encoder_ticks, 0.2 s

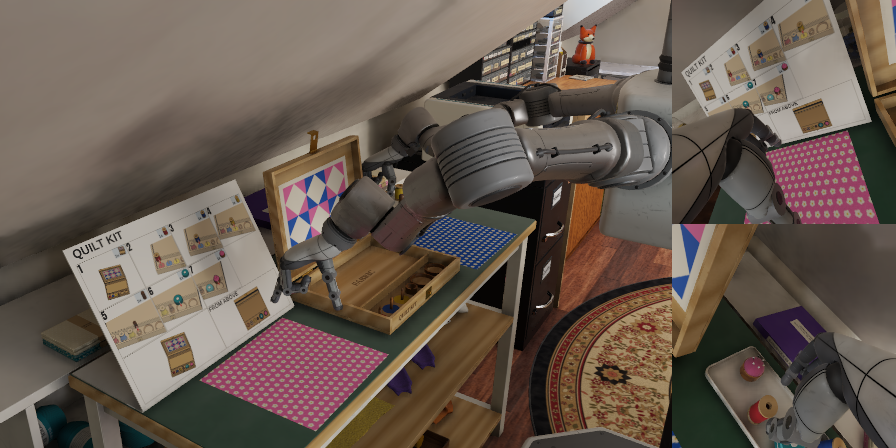R joints 65 43 -74 93 46 -54 54, 759 -95 86, 0 0 -100, 94 35 0, 28, tips 14 20 134, 17 82 136, 7 47 80, -11 43 71. L joints 68 99 -102 127 30 -50 101, 545 503 119, 0 0 -100, -90 -43 0, 73, tips 9 10 133, 17 -111 135, 7 -47 81, -11 -43 72. Torso joints 679. Base. Camera -113 1351 738, 52 -75 -40, -82 -57 0
2792,2537,1210,3102,2567,1432,2664,28,14,20,134,17,82,136,7,47,80,-11,43,71,2822,3179,889,3493,2393,1483,3195,73,9,10,133,17,-111,135,7,-47,81,-11,-43,72,679,0,0,2048

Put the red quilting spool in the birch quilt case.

2773,2522,1206,3083,2547,1448,2665,22,15,25,134,17,77,136,7,47,81,-11,43,72,2822,3179,889,3492,2393,1483,3195,73,9,10,133,17,-113,135,6,-47,81,-11,-43,72,679,0,0,2048
